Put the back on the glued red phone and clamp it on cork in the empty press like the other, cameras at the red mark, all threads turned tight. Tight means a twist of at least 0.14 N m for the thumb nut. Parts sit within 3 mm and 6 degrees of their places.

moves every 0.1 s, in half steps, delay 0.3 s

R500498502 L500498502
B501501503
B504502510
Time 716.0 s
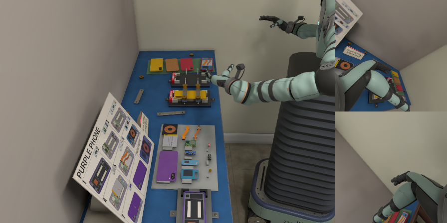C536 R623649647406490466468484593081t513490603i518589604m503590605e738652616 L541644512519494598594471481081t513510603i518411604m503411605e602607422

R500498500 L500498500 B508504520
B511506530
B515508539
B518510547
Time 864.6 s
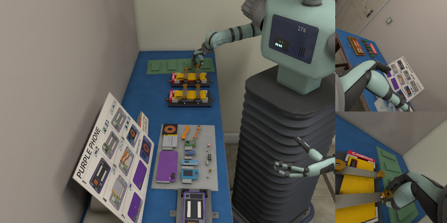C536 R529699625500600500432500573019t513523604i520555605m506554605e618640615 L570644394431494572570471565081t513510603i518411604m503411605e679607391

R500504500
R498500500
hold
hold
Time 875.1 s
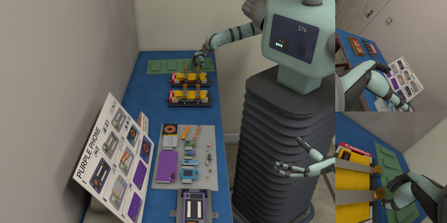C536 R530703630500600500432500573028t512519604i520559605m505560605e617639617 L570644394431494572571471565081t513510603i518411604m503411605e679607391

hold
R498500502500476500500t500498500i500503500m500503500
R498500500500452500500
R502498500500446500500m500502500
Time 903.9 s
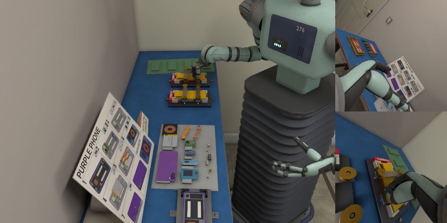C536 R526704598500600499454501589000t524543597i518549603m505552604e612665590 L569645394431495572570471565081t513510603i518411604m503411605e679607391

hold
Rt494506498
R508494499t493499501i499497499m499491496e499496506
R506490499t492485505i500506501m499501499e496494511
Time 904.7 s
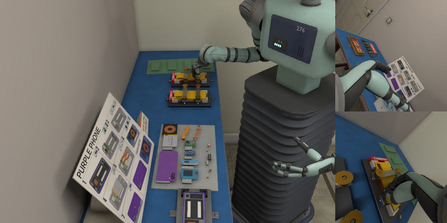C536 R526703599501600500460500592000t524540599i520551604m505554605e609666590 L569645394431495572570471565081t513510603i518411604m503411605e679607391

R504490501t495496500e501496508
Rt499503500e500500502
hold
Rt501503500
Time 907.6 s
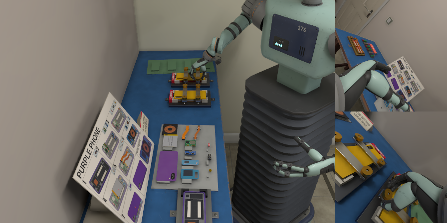C536 R527703598500600500400500504029t513518604i520559605m506560605e605622630 L570644394431494572570471565081t513510603i518411604m503411605e679607391

R500498500500526500500t502520493i498488496m499491496
R500498500500550500500t503528489i497485494m499487494e538568460
R500498500500560500500m500489495
R500498500502556500500t505527490i497485495m500488495
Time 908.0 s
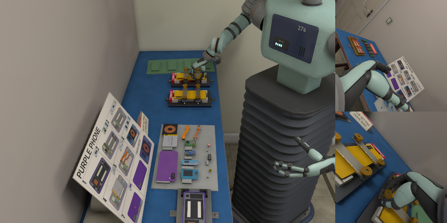C536 R527703598500600500400500505021t513521605i520554606m505555605e605622630 L570645394431494572570471565081t513510603i518411604m503411605e679607391

R500498502502534500500
R500498502500512500500t510526490m499486494
hold
Rt512527490
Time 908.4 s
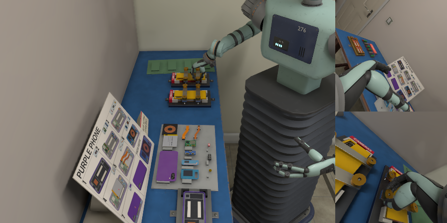C536 R527703598500600500410500544017t507524604i520553605m506555605e613639619 L570645393431494572570471565081t513510603i518411604m503411605e679607391

R501498504500504500500
R501498504500518498500t513527489e501520484
R502498502500530498500
R502498502500524500500t515527489
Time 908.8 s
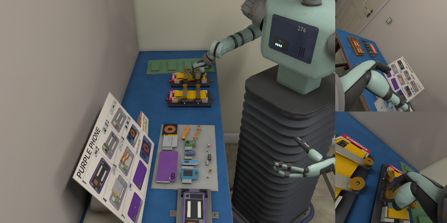C536 R527703598500600499413500549017t506524604i520552605m506555605e613641617 L570645393431494572570471565081t513510603i518411604m503411605e679607391

hold
Ri497484494
hold
Rt511520493i498487495m499491496
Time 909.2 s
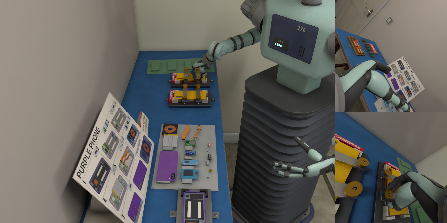C536 R527703598500600499421500562016t507525604i520553606m506554605e614647612 L570645394431494572570471565081t513510603i518411604m503411605e679607391

R498498498t504507499i499496499m500497499
Rt500499500i500501500m500501500
Rt500499500i499502500m500501500
Rt501498500i499502500m500502500
R498496500t501498500i499502500m500502500
R498494500t502495500i500506500m500505500
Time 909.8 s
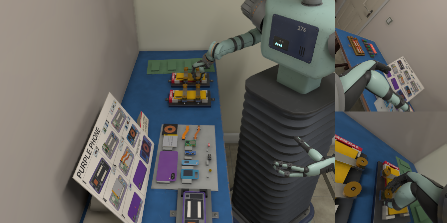C536 R527703598500600499422500562018t507523604i521554606m506554605e614647612 L570644394431494572570471565081t513510603i518411604m503411605e679607391

R496486501500494500500t504493500i500507499m500508500
R492478501500484500500t504495500i500505499m500505500
R477474502502470500500t503498500
R463474504500460500500e457446559
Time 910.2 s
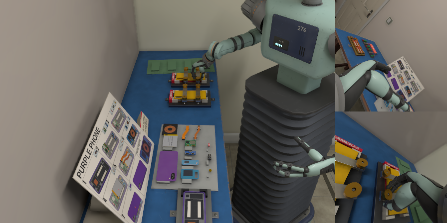C536 R527703598500600499421500562027t508519604i520559606m505559605e614647612 L570645393431494572570471565081t513510603i518411604m503411605e679607391

R446482505500458500500t501501500e441446561
R436492505500460500500
R446496505500464500500i500499500
R463498502500470500500
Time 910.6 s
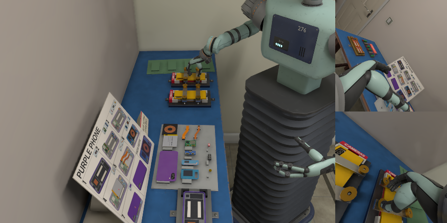C536 R521698599500600500409500541034t512516604i520563605m506562605e609639621 L570645393431494572570471565081t513510603i518411604m503411605e679607391

R484506501500476500500
R496514501500480500500
R500522500500482502500
R500526500500486502500
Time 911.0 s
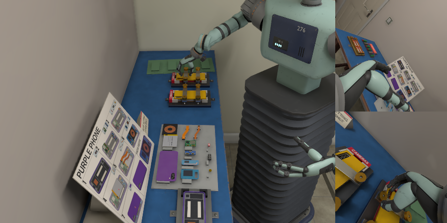C536 R511698599500600500401500516033t512517604i520562605m506563605e596630629 L570645394431494572570471565081t513510603i518411604m503411605e679607391

R500516500
hold
hold
hold
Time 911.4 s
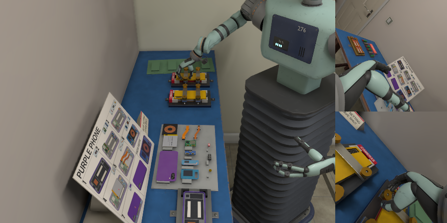C536 R511703599500600500400500504033t512517604i520562605m506562605e594629630 L570644394431494572570471565081t513510603i518411604m503411605e679607391

R500500500498500498500t501504500i500495500m500495500
Rt501510500i500490500m500489500
R500500502t501508500i500492500m500491500
Rt501506499i499498499m500497499
Rt501515496i499495498m499494497
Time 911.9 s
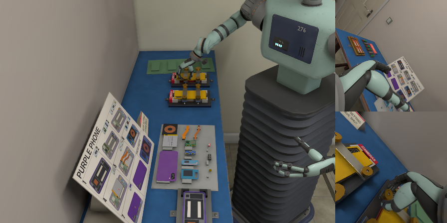C536 R511703599500600500400500504029t512519604i520559605m506560605e593629630 L570645394431494572570471565081t513510603i518411604m503411605e679607391

R500498500500504500500t502525490i498490496m499490494
R500498500500526500500t502525490i498488496m499489495
R500498500500548500500t502525490i498487496m500488495
R498498502500558500500
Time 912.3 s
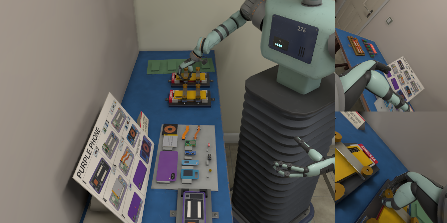C536 R511703599501600500400501505019t513524604i520555605m505555605e593628631 L570645394431494572570471565081t513510603i518411604m503411605e679607391

R498498502500558500500
R500498502502536500500e502544468
R500498502
hold
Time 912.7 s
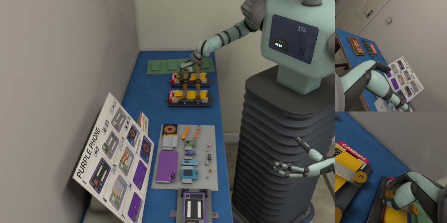C536 R511703599500600499408501539018t511525604i520554605m505555604e598641623 L570645393431494572570471565081t513510603i518411604m503411605e679607391

Rt507525490
R500498502500504500500
R500498502500522500500
R500498502500542498500
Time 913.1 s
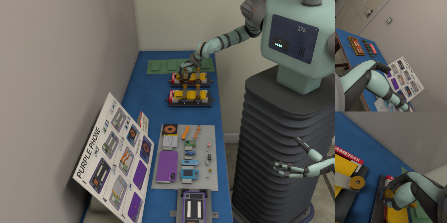C536 R511703599500600500413500548017t510525604i520554605m506555605e598647619 L570645393431494572570471565081t513510603i518411604m503411605e679607391

R500498502500550498500
R500498502500548500500
R500498502500528500500
hold
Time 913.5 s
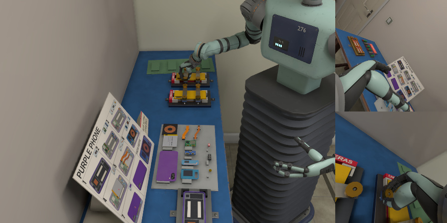C536 R511703599501600499425501566018t511525604i520554605m506555605e598653614 L570645393431494572570471565081t513510603i518411604m503411605e679607391

R502498502t509525490
R502498502500502500500
Re497498504
hold
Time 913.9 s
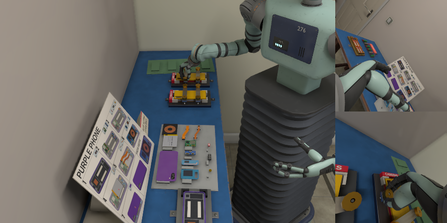C536 R511703599500600499437501578017t510525604i520554605m506555605e596661605 L570645393431494572570471565081t513510603i518411604m503411605e679607391

hold
R500498502500520500500
R500498502500542500500
R500498502502550498500
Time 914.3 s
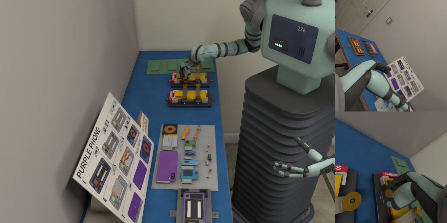C536 R511703599500600499438501578018t511525604i520554605m506555605e596661606 L570645393431494572570471565081t513510603i518411604m503411605e679607391

R500498502502548498500
R500498502500530500500t509526489
R502498502
hold
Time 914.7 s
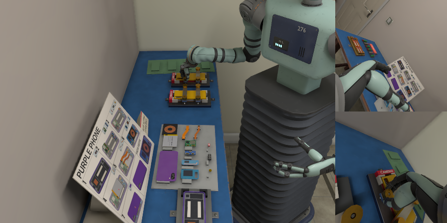C536 R511703599500600500464501593018t511524604i521554605m506555605e593669594 L570645393431494572570471565081t513510603i518411604m503411605e679607391

hold
R502498502500516498500e486502498
R502498502500532498500
R500498502500538500500e470520450
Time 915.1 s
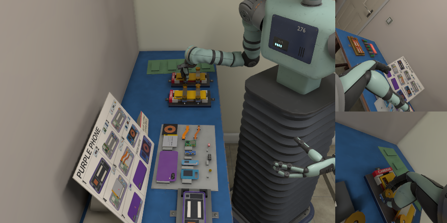C536 R511703599500600499471501596017t510525604i521554605m506555605e591672588 L570645393431494572570471565081t513510603i518411604m503411605e679607391

R502498502502536500500t511526489i497488496
R502498502502522500500
hold
hold
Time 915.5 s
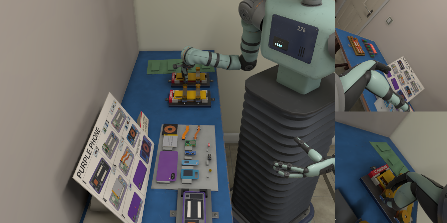C536 R511703599500600499493501600017t510525604i521554605m506556605e586674583 L570645393431494572570471565081t513510603i518411604m503411605e679607391

R502498502500522500500
R502498502500538500500t513526489m499487495
R502498502500528500500
R498498502
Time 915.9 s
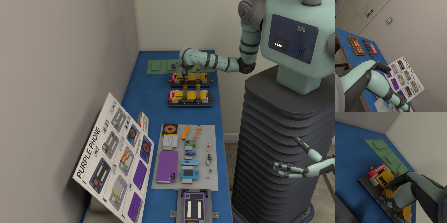C536 R511703599500600500501500600018t510525604i521554605m506555605e584676579 L570645393431494572570471565081t513510603i518411604m503411605e679607391

Rt513527488i497486495m499490496
hold
Rt511521492i498489496m499493497
Rt504507498i500496499m500498499
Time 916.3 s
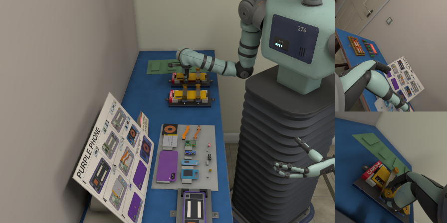C536 R511703599500600500517500599017t510525604i520555605m506553604e579677570 L570645393431494572570471565081t513510603i518411604m503411605e679607391

Rt500499500i501500500m501501500
Rt500499500i500501500m501501500
Rt501498500i500502500m500502500
Rt502498500i499503500m500502500
R498496502500496500500t502494500i500506500m500506500
R498496502500468500500t503493500i500505500m500507500e527490554
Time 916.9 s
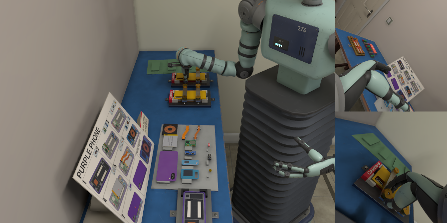C536 R511703599500600500517500598020t509523604i521556605m506555605e579677570 L570645393431494572570471565081t513510603i518411604m503411605e679607391

R500496502500440500500t502496500i500503500
R503498505498428500500m500502500e559458624
R504498503498426500500
R502498500498424500500t501500501
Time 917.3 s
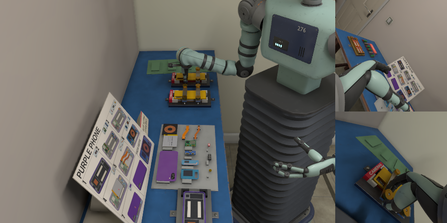C536 R510703599500600500507500600031t511518604i520561605m506561605e582677575 L570645393431494572570471565081t513510603i518411604m503411605e679607391

R500498500496424499500e533410622
R500498500496424499500
R502498500498424500500
R502498500498424502500e505396584
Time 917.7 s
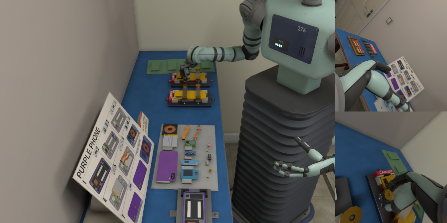C536 R511703600500600501454499589034t512516604i520562605m506563605e593665601 L570644394431494572571471565081t513510603i518411604m503411605e679607391

R500498500498424502500
R500498498498424500500
R502498500498430500500
R502498500498456500500
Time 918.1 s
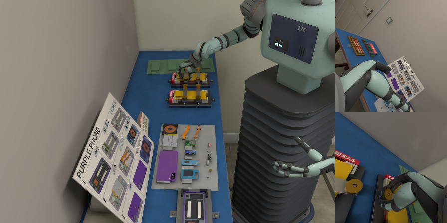C536 R511703600500600501413500550034t513516605i520562605m506563605e596644622 L570645394431494572571471565081t513510603i518411604m503411605e679607391

hold
hold
hold
R500498500t500506500i500495500m500495501
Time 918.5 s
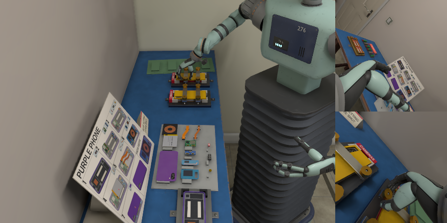C536 R511703600500600500400500505034t513516605i520562605m506563605e591626632 L570644394431494572570471565081t513510603i518411604m503411605e679607391

R498500500t500512500i500489500m500490501
Rt500509500i500492500
R500498500500500502500t501508498i499496499m500497499
R500498500t502518493i498494497m499494496
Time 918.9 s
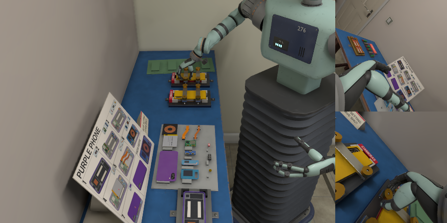C536 R511703599500600500400500504029t513519605i520560605m506560605e591625632 L570645394431494572570471565081t513510603i518411604m503411605e679607391

R500498500500504500500t503527489i498489496m499490494
R498498500500526500500t502527489i498488496m499489495
R498498502500550500500i498486496m500488495e524562470
R498496502500560500500i498487496
